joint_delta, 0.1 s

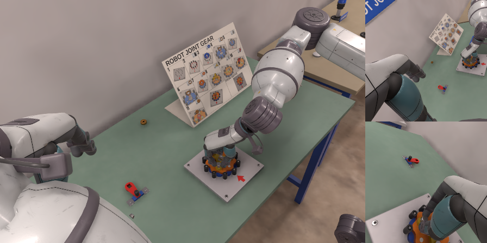R joints 139 21 -97 118 62 -77 85, 643 147 64, 1 1 -100, 95 31 1, 2, tips 22 42 153, 24 73 155, 9 56 79. L joints 149 60 -57 61 104 -115 -35, 669 560 479, 0 0 -100, -61 79 0, 119, tips 21 14 152, 30 -130 154, 6 -130 154. Torso joints 281. Base. Camera 380 644 820, 45 -56 -70, -83 -55 -9

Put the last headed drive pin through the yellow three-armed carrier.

R496500498501494501502498t502512496i502488496m500500500 B500500500
